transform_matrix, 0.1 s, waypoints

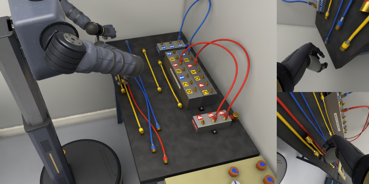R 345 47 904, -16 -47 -87, 98 -16 -9, 8, tips 15 31 124, 15 63 125, 7 43 74, -10 40 66, -22 39 59. L 416 451 916, 12 64 -76, -99 17 -1, 10, tips 15 -29 124, 15 -64 125, 7 -44 74, -10 -40 66, -21 -39 60. Base. Camera 8 -914 1888, 28 63 -72, 91 -41 0
right matrix: 0.097 0.983 -0.155 0.345 0.867 -0.160 -0.473 0.047 -0.490 -0.088 -0.867 0.904; gripper: 0.008; thumb: 0.015 0.031 0.124; index: 0.015 0.063 0.125; middle: 0.007 0.043 0.074; ring: -0.010 0.040 0.066; little: -0.022 0.039 0.059
left matrix: -0.126 -0.985 0.117 0.416 -0.747 0.172 0.642 0.451 -0.653 -0.007 -0.758 0.916; gripper: 0.010; thumb: 0.015 -0.029 0.124; index: 0.015 -0.064 0.125; middle: 0.007 -0.044 0.074; ring: -0.010 -0.040 0.066; little: -0.021 -0.039 0.060
base: 0.000 0.000 0.000

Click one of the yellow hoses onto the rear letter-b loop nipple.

right matrix: 0.095 0.984 -0.148 0.344 0.862 -0.156 -0.483 0.049 -0.498 -0.082 -0.863 0.897; gripper: 0.009; ring: -0.010 0.040 0.065; little: -0.021 0.039 0.059
left matrix: -0.129 -0.985 0.118 0.415 -0.735 0.175 0.655 0.453 -0.666 -0.002 -0.746 0.910; middle: 0.007 -0.043 0.074; ring: -0.010 -0.040 0.065
base: 0.000 0.000 0.001
